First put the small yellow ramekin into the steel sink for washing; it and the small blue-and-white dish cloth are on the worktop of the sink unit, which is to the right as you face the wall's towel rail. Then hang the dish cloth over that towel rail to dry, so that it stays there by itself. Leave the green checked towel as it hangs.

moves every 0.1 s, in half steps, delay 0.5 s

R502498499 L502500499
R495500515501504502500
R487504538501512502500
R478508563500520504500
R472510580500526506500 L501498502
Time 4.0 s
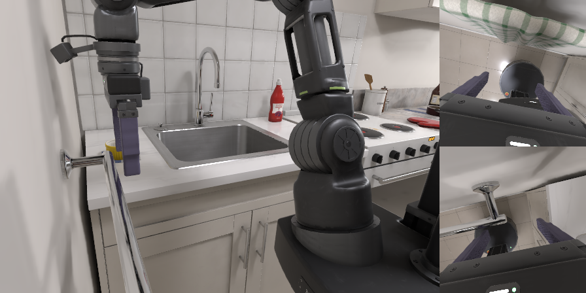C519 R459548363500600500457500590110e536467395 L534548254500600500457500590110e615465276

R467510591500528506500
R465510591500528506500
R465512591501528508500
R467512591501530508500
R467510591501530508500
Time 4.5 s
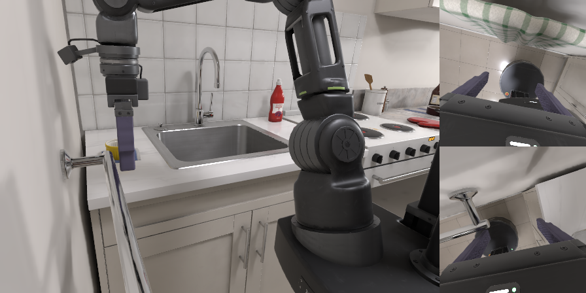C519 R455549373498600500467499594110e537467395 L534548254500600500457500590110e615465276

R467510591502528506500
R467512591502528506500
R465512591501530508500
R465510591501530508500
R467510591501528508500
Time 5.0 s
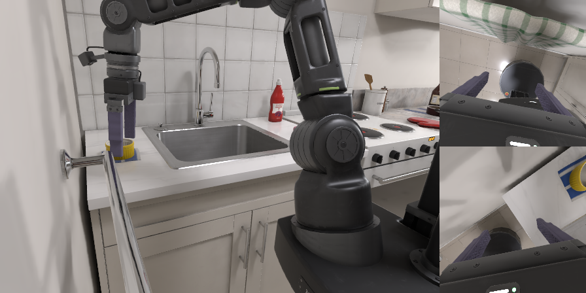C519 R446553399492600502495498600110e534468397 L534548254500600500457500590110e615465276

R467510591503528507500
R468510592503530507500
R467510591501530508500
R467510591501528508500
R474508579502524506500
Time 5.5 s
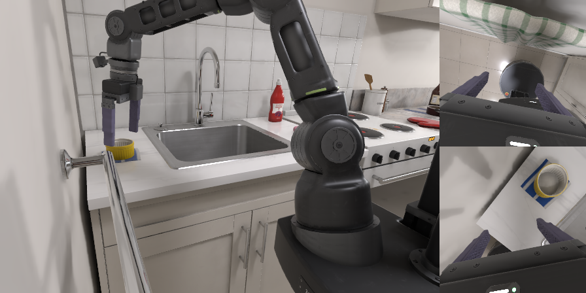C519 R435556426487599505525498597110e523472398 L534548254500600500457500590110e615465276

R481506559501520504500
R488502535501512504500
hold
hold
hold
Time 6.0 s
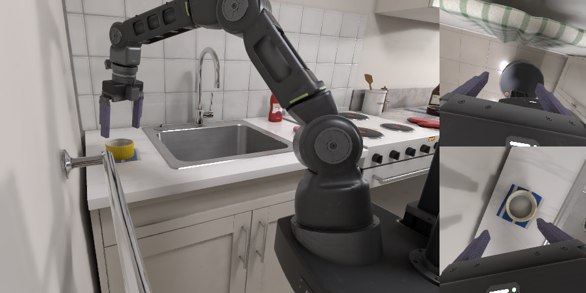C519 R426559449484598510548499588110e512479401 L534548254500600500457500590110e615465276

R502498499
R500502500
R496516506
R492532512
R489546515
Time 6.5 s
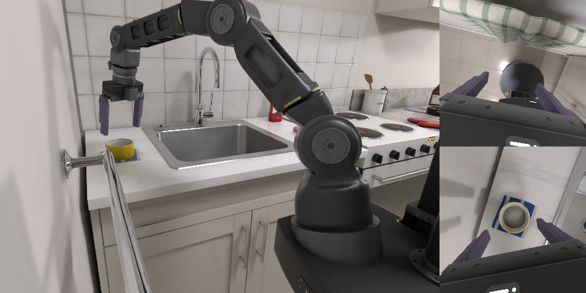C519 R424560456483598511554500584110e507484403 L534548254500600500457500590110e615465276

R489556515
R490554513
R492548507
R495536504
R498524501
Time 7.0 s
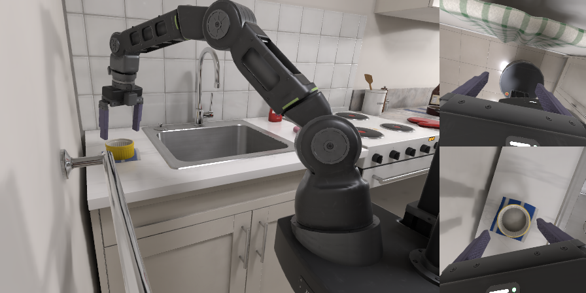C519 R422565458483598511554500584110e505486404 L534548254500600500457500590110e615465276

R500510500
hold
hold
hold
hold
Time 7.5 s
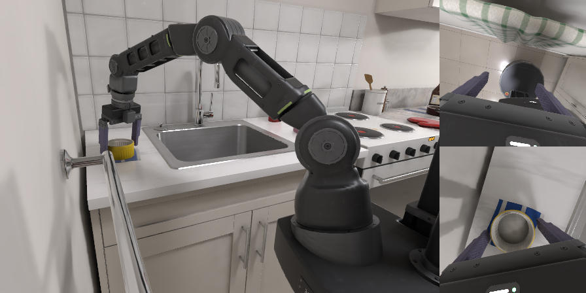C519 R420579460483598511554500584110e500493406 L534548254500600500457500590110e615465276

hold
R503494497
hold
hold
R504496499500500500466
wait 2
R502498499
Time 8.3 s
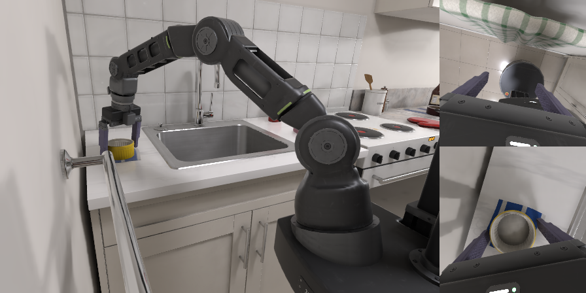C519 R419579460483598511554500584110e499493406 L534548254500600500457500590110e615465276

hold
hold
hold
R504486500
R507466501
R520450512
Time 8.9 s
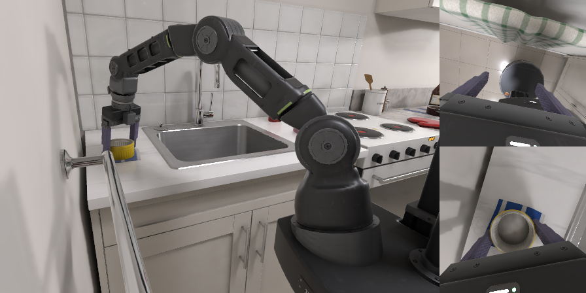C519 R420579460483598511554500584089e499493406 L534548254500600500457500590110e615465276

R539446521
R562460536
R580478550
R591492556
R593496555
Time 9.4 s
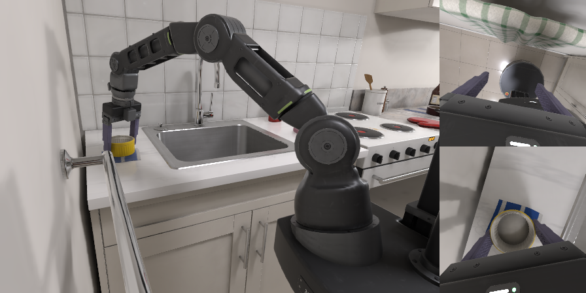C519 R421574461483598512554500584089e501491406 L534548254500600500457500590110e615465276

R593498555
R593498555
R592498558
R591502556
R585520552
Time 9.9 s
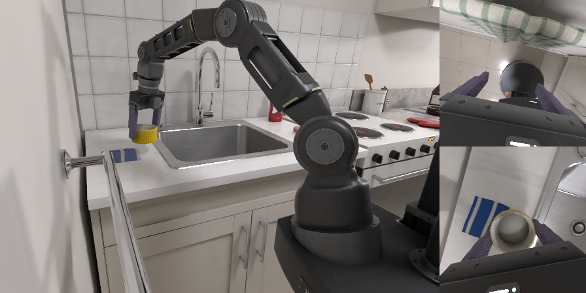C519 R440569473483598511554500584089e511485408 L534548254500600500457500590110e615465276

R575544548
R557570535
R536590520
R520598512
R512602508
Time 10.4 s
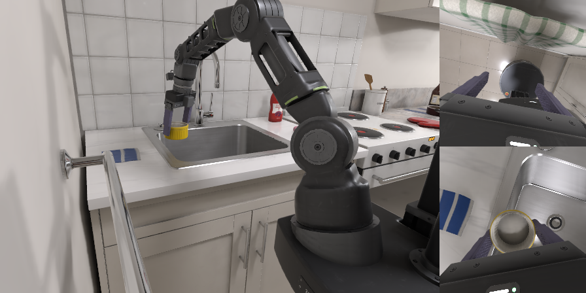C519 R464570489483598511554500584089e520481412 L534548254500600500457500590110e615465276

R509598505
R508592503
R505580502
R502568499
R504550499
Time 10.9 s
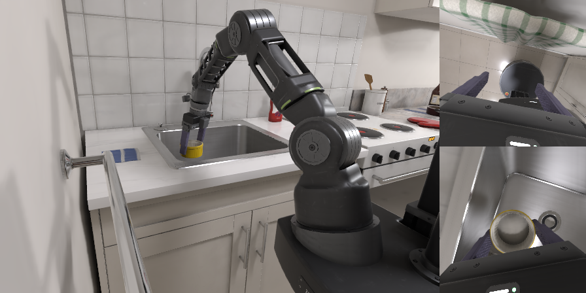C519 R476596497483598511554500584089e517490420 L534548254500600500457500590110e615465276

R501536497
R502520499
R502506499
R501498497
hold
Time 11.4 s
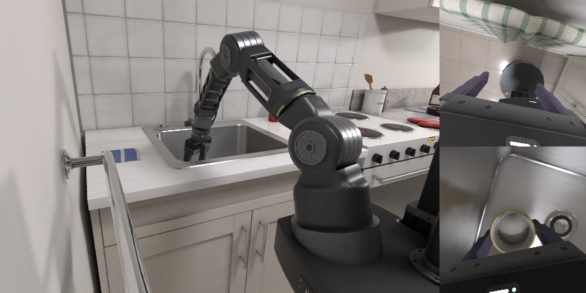C519 R477616498483598511554500584089e514499426 L534548254500600500457500590110e615465276

hold
hold
hold
R502500499
R502506499
R499508498
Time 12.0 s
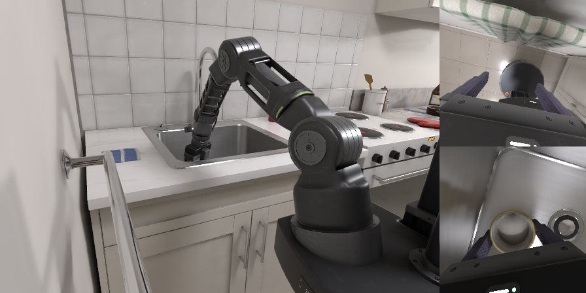C519 R477621498483598511554500584089e513502428 L534548254500600500457500590110e615465276

R499506498
R501506497
R501510497
R501498497
hold
R500498500
hold
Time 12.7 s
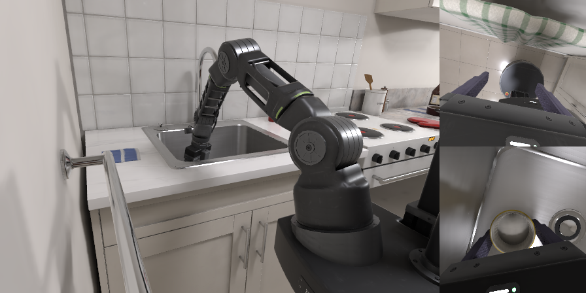C519 R477622498483598511554500584089e513503428 L534548254500600500457500590110e615465276

hold
hold
R501498497500500500519
hold
hold
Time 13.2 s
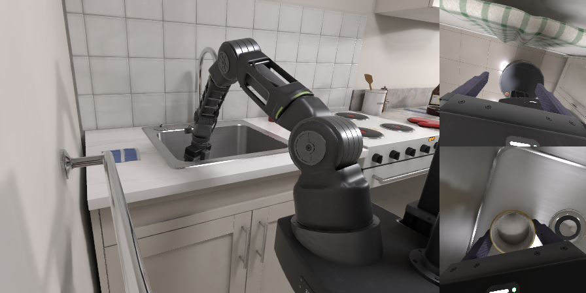C519 R477622498483598511554500584089e513503428 L534548254500600500457500590110e615465276

hold
hold
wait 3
R500470500
R500440500
R500420496498504501500
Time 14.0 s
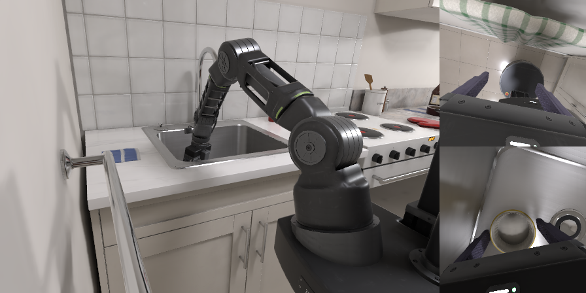C519 R477622497483598511554500584108e513503428 L534548254500600500457500590110e615465276

R500414494498510501500
R493414492496522501500
R492418490494532500500
R489418489493536499500
R488414487494536500500
R484416483494536500500
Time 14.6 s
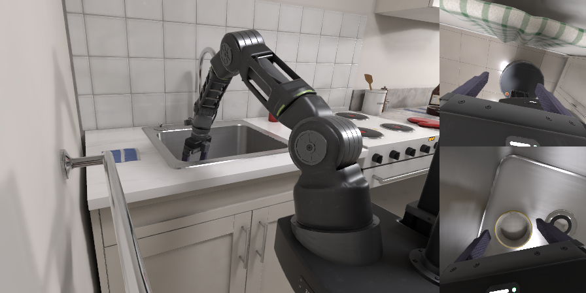C519 R477609497483598511556501583108e515494423 L534548254500600500457500590110e615465276

R478420477493536499500
R470432469493536499500
R466446464494536500500
R463462461494536500500
R460476458494536500500
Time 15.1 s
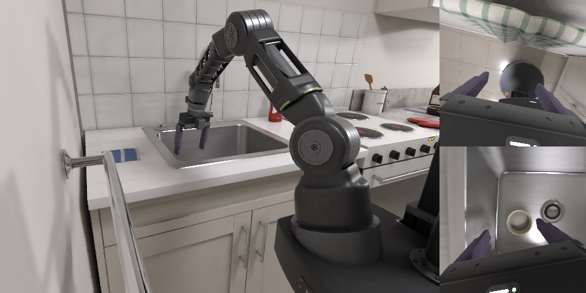C519 R474588495485598511576504564108e517487417 L534548254500600500457500590110e615465276

R457488452494538500500
R453494448494538500500
R447498444492536501500
R443502439492536501500
R441502438494536500500
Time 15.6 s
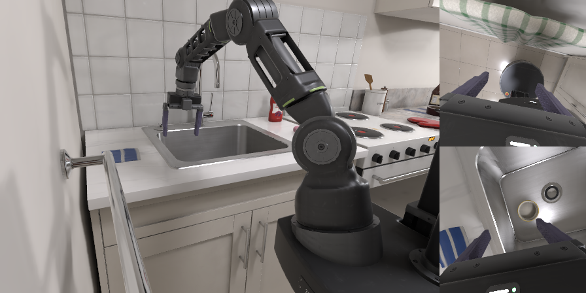C519 R464571486489599510595507531108e516482410 L534548254500600500457500590110e615465276

R441502438494536500500
R441502438494536500500
R441502439494536500500
R454500449494530500500
R469500465496520501500
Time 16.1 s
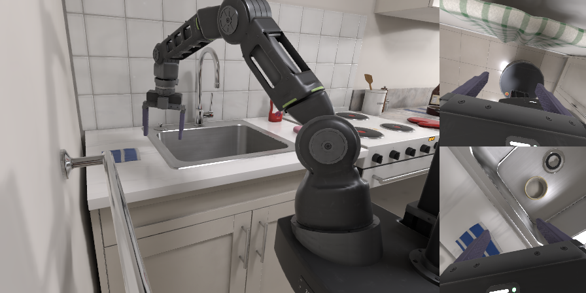C519 R452571472492599507600508499108e512483406 L534548254500600500457500590110e615465276

R486498482498510501500
R498498494
hold
R502498499
R502500499501500502460
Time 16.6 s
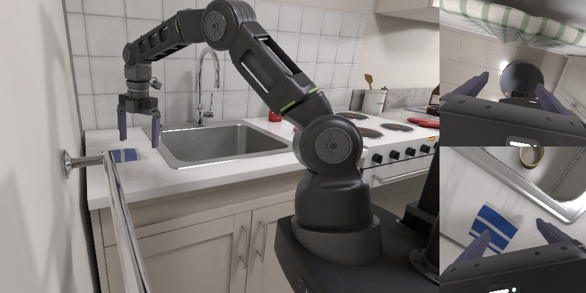C519 R436572456494600503594507466108e504486401 L534548254500600500457500590110e615465276

R502508499500500500460
R501516497499500496460
R499526498498500494460
R499532498498500494460
R500528500499498496460
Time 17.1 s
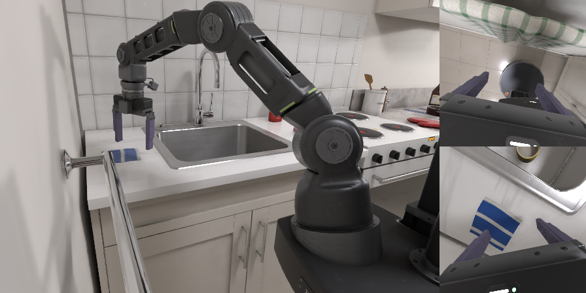C519 R433572454494600503592507462108e503487401 L534548254500600500457500590110e615465276

R502522499499498496460
R504516499499500498461
R501512497
R501504497498500501500
hold
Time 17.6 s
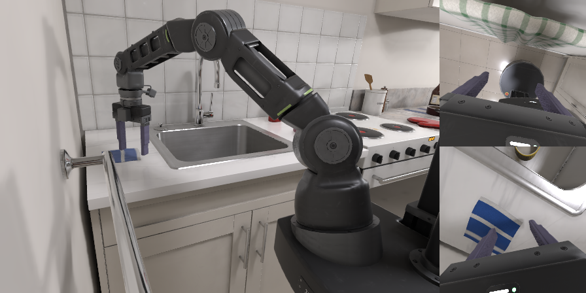C519 R433579454498600501592503462072e499491401 L534548254500600500457500590110e615465276

R502498499500500500500
hold
hold
R503498501
R503502501
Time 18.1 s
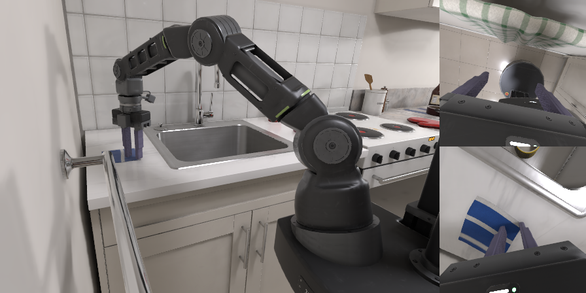C519 R433582454499600500593501462028e497493402 L534548254500600500457500590110e615465276

R504506500
R504508499
R502508499
R502498499
hold
R502498499
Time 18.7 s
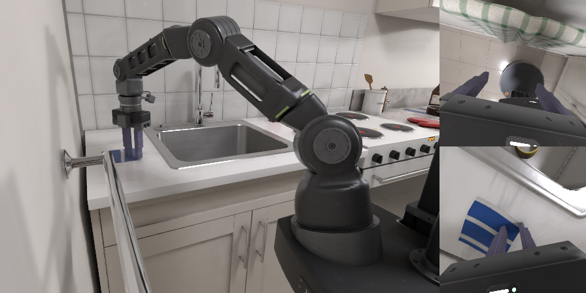C519 R433583454499600500593501462028e497494402 L534548254500600500457500590110e615465276

hold
hold
hold
R502498499500500500490
R502500499500500500490
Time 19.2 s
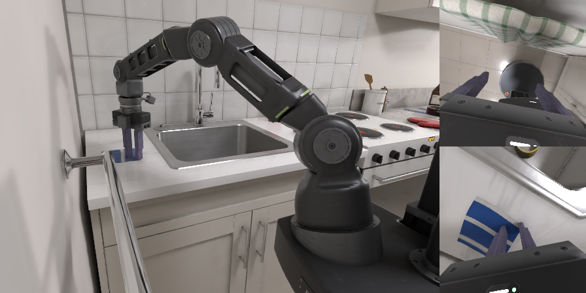C519 R433584454499600500593501462028e497494402 L534548254500600500457500590110e615465276

R502500499500500500490
R502502499
R502502499500500500490
R502502499500500500491
R502502499500500500491
R502502499500500500491
R502502499501500502493
hold
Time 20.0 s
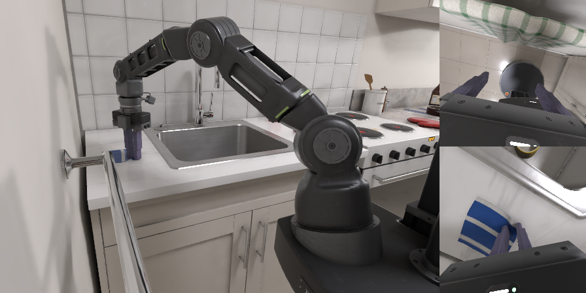C519 R433584454500600500593500462018e497494403 L534548254500600500457500590110e615465276

R502502499500500500500
hold
R502504499
R502504499500500500495
hold
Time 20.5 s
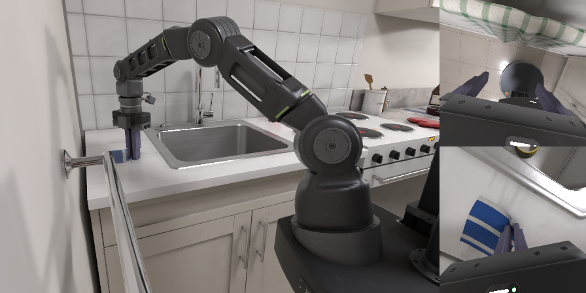C519 R433584454499600500593501462009e497494402 L534548254500600500457500590110e615465276

hold
hold
hold
R501482497501498504500
R499460498503498507500
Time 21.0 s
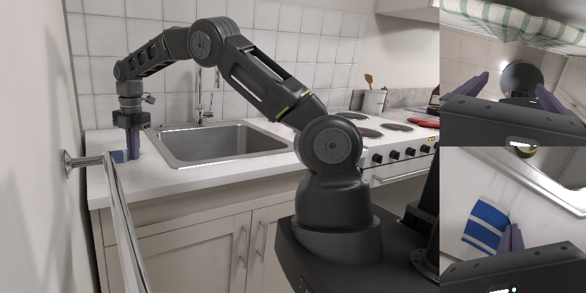C519 R433584454499600500593501462002e497494402 L534548254500600500457500590110e615465276

R499436496504496511500
R499424492504494511500
R502420484504494511500
R507422475504494511500
R513428462504488511500
R520436449504480511500
R526444431506476510500
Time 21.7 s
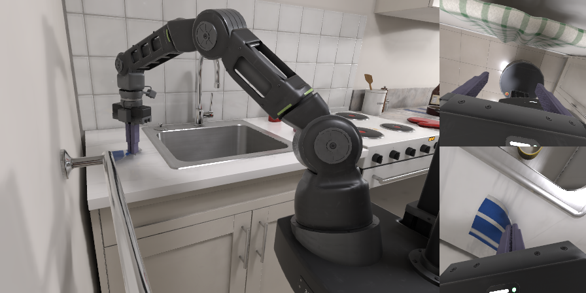C519 R432574454493600502593507465002e503486401 L534548254500600500457500590110e615465276

R533448420506474509500
R536450412505476507500
R535450410504478505500
R537454410504478505500
R538460407502480506500
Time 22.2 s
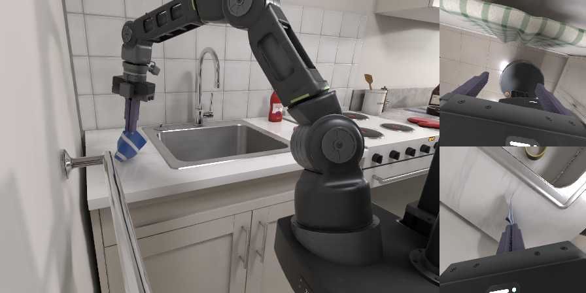C519 R435556446483598505595518475002e517475398 L534548254500600500457500590110e615465276

R538464405502480506500
R539466405502480506500
R538472401498480505500
R538476401493482505500
R540480400493484505500
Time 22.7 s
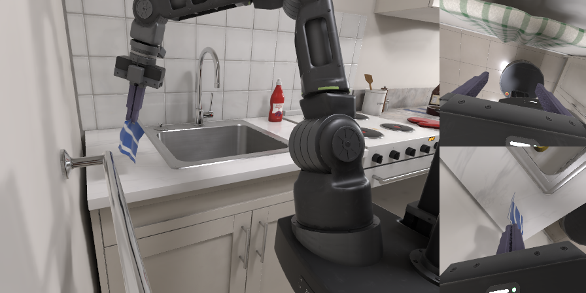C519 R445542420473596506596527500002e548468403 L534548254500600500457500590110e615465276

R539482398495484504500
R539484398495484504500
R539484398494486502500
R539484398494486502500
R539484398495486504500
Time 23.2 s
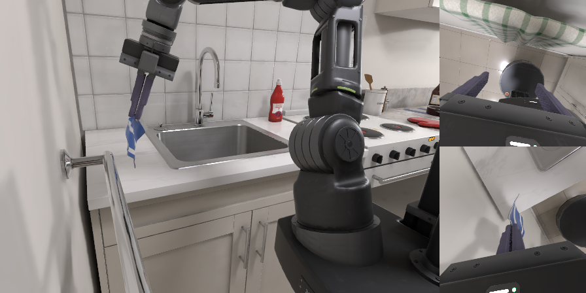C519 R454535396467594501593533515002e560470405 L534548254500600500457500590110e615465276

R538482401495486504500e502506510
R540482400493486505500e493502509
R540484400495486504500e490498502
R537484403495486504500
R530488419494488502500
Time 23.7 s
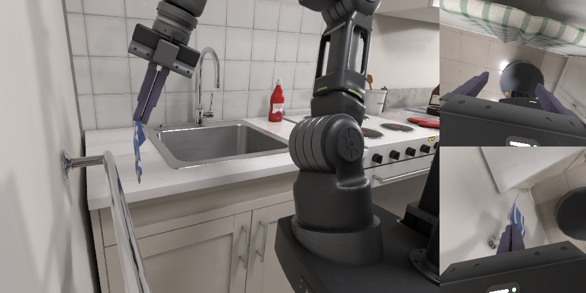C519 R466530366463593492588538527002e567472407 L534548254500600500457500590110e615465276

R523490444496492501500
R512494471
R503498492498498501500
hold
hold
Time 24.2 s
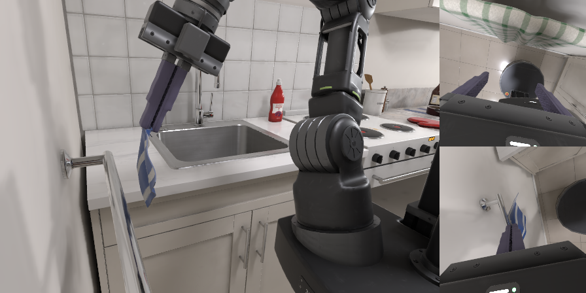C519 R475526341460591484583543536002e565472407 L535548254500600500457500590110e615465276

hold
hold
R498500501
R498502501
hold
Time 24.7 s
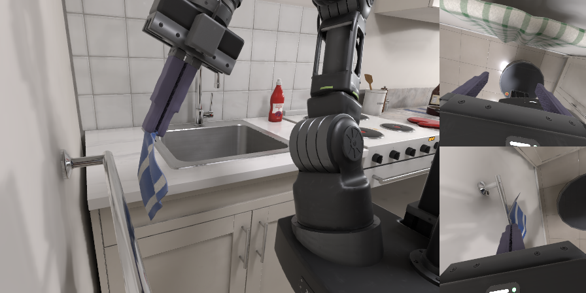C519 R478525334460590481581544538002e564471407 L535548254500600500457500590110e615465276

hold
hold
hold
hold
hold
